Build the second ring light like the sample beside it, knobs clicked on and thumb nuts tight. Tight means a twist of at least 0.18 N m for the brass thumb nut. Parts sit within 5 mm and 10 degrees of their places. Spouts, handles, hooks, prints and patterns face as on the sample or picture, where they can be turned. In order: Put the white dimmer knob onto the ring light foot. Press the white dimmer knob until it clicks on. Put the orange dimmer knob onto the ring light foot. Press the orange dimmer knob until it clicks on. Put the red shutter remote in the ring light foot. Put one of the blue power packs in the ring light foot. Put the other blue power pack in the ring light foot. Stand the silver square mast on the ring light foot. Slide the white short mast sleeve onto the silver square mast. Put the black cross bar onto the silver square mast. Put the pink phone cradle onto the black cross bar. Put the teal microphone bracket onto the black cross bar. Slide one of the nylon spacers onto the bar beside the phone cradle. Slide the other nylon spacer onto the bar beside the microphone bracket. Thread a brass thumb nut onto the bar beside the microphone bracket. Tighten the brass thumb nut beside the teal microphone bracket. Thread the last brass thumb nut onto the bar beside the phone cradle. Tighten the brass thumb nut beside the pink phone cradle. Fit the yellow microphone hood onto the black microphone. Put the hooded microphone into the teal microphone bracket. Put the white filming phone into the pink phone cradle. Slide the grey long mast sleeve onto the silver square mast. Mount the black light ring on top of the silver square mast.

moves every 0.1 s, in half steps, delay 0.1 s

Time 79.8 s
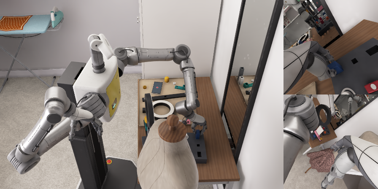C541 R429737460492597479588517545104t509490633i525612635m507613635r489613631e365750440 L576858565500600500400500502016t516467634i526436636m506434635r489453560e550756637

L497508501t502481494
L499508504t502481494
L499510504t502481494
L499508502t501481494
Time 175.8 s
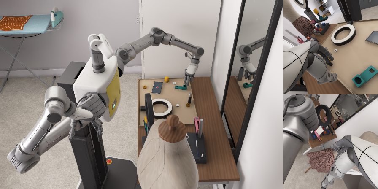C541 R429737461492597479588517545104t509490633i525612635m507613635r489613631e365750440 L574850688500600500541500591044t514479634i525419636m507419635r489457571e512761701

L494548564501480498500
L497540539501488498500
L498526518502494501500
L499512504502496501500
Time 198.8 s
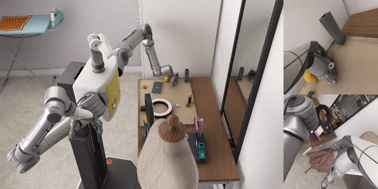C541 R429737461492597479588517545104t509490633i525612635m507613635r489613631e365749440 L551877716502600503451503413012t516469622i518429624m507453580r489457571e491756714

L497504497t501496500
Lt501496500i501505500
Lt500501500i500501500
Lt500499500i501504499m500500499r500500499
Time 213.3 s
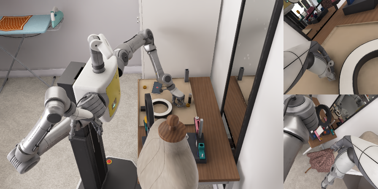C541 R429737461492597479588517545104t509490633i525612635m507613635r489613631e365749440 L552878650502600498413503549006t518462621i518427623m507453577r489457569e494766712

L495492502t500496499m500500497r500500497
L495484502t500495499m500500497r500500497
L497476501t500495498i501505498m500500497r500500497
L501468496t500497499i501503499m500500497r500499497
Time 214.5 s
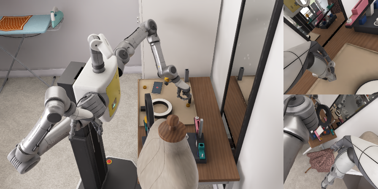C541 R429737461492597479588517545104t509490633i525612635m507613635r489613631e365749439 L562847637501600497407502537007t517463622i518428623m507453572r489455564e502744708

L537416439497482501500m500500501
L535418432497482501500t500497499
L533422425498482499500
L531428420500482500500
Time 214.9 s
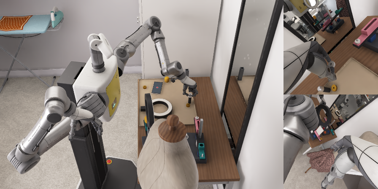C541 R429737461492597479588517545104t509490633i525612635m507613635r489613631e365749440 L570829623501600495403503525007t517463622i518428623m507453573r489455564e511739702

L529432417500482500500t500496499i501504499m500500499
L527436412498482499500t500496499m500500498r500499499e569482437
L523440406498482499500t500495499i501505499m500499497r500499498e571480425
L519446403498484499500t500494498i500506498r500499497e571482419
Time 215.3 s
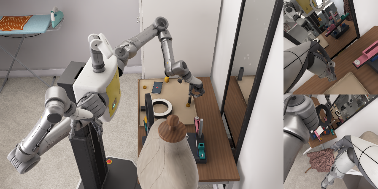C541 R429736461492597479588517545104t509490633i525612635m507613635r489613631e365749440 L576816605502600494401502511006t518463622i518428623m507453572r489455564e525735689

L518452402497484501500t500494498m500499498e567484413
L516454400498486499500t500494498i501506498m500500498e563482406
L515460399500488500500t500494498r500499499
L511462396498490499500t500494498m500500499
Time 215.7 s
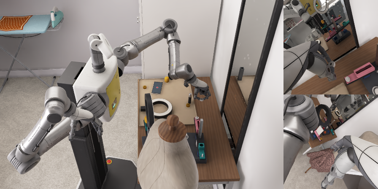C541 R429737460492597479588517545104t509490633i525612635m507613635r489613631e365750439 L580806584502600493400502500006t518462622i518428623m507452569r489454561e538732670

L508468393498492499500
L506478392e541492396
L504488393e534494391
L500498392e529506394
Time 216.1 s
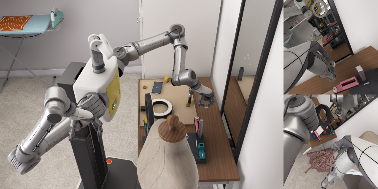C541 R429737460492597479588517545104t509490633i525612635m507613635r489613631e365750440 L582801561502600493400502496006t518462622i518428623m507452568r489453561e547730648

L494510392e523516392
L488524396e518524396
L483540403e513536398
L476554411e507542403
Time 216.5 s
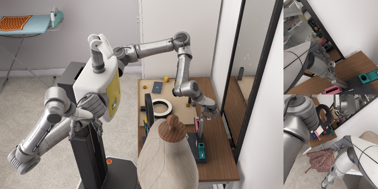C541 R429737460492597479588517545104t509490633i525612635m507613635r489613631e365749439 L581804538502600493400502496006t518462622i518428623m507451568r489453561e551735625

L474564419
L472572424
L472576429
L473578438e487560428
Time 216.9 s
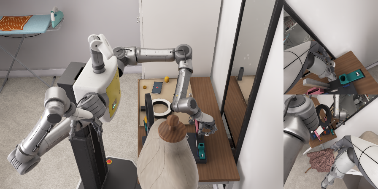C541 R429737460492597479588517545104t509490633i525612635m507613635r489613631e365749439 L576818520502600493400502496006t518462622i518428623m507451568r489453561e550746607

L479572450e487554436
L484562467e487544457
L491542484
L495524496
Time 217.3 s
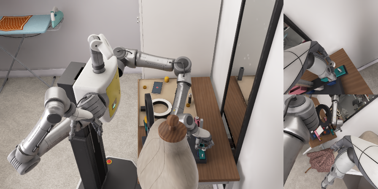C541 R429737460492597479588517545104t509490633i525612635m507613635r489613631e365749439 L572833510502600493400502496006t518462622i518428623m507451568r489453561e548755597

Lt500496499i501504499
Lt500498500i501502500m500500501r500501501
Lm500501503r500502502
Li500503499m500501504r500502503
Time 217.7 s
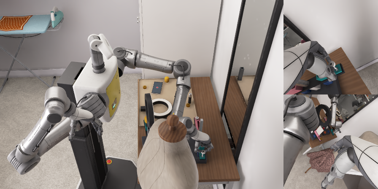C541 R429737460492597479588517545104t509490633i525612635m507613635r489613631e365749439 L572835509502600493400502496007t517463622i518428624m507452569r489454561e548756597

Lt500497499
hold
L500498506
hold
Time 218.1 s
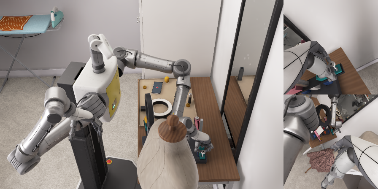C541 R429737460492597479588517545104t509490633i525612635m507613635r489613631e365749439 L572835509502600493400502496007t517463622i518428624m507453572r489455564e548756597

hold
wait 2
L497500501
L497502501
L497504503
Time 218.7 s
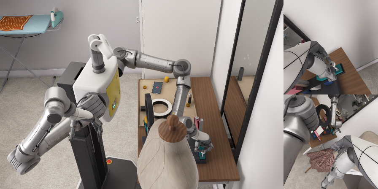C541 R429737460492597479588517545104t509490633i525612635m507613635r489613631e365749439 L572835509502600493400502496007t517463622i518428624m507452572r489455564e548756597

L497506503502500501500
L496508501
L496508501
L497508503
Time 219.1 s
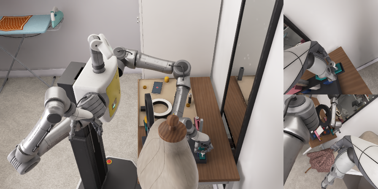C541 R429737460492597479588517545104t509490633i525612635m507613635r489613631e365749439 L572837509502600494400502496007t517463622i518428624m507452572r489455564e547757597

L499508504
L501506503
L501504503500500500500
L501504503
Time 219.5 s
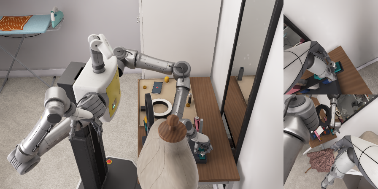C541 R429737460492597479588517545104t509490633i525612635m507613635r489613631e365749439 L572839509502600494400502496007t517463622i518428624m507452572r489455564e547759597

L499506502
L497506501
L496508501
L497510501
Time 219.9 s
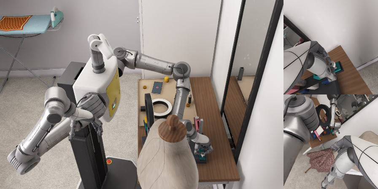C541 R429737460492597479588517545104t509490633i525612635m507613635r489613631e365749439 L572840509502600494400502496007t517463622i518428624m507452572r489455564e547760596

L497508501
L499506504
L499504504
L499504504
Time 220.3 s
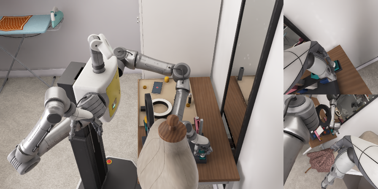C541 R429737460492597479588517545104t509490633i525612635m507613635r489613631e365749439 L572842509502600494400502496007t517463622i518428624m507452572r489455564e547761596

hold
L499500502
hold
hold
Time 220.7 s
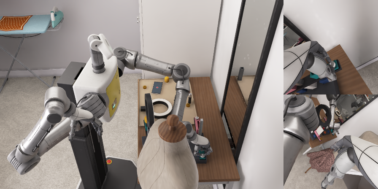C541 R429737460492597479588517545104t509490633i525612635m507613635r489613631e365749439 L572843509502600494400502496007t517463622i517427624m507452572r489455564e547762596

hold
Lt500498500i500501500r500500501
Lt500499500i500501500r500500501
Lt500501500i500499500r500500499
L497496503r500500499
Lt500501500i500499500
L499496502t500502500i500499500
Lt499505500i499495500r500500501
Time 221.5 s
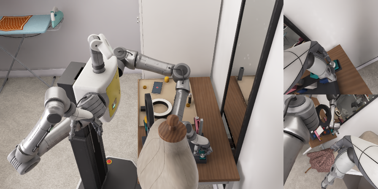C541 R429737460492597479588517545104t509490633i525612635m507613635r489613631e365749439 L572843509502600494400502496009t517465622i517426624m507452572r489455563e547762596

Lt498510500m500500504r500501504
Lt499508500m500501506r500501505
Li500500499m500500506r500501505
L497496503i501502500r500500504
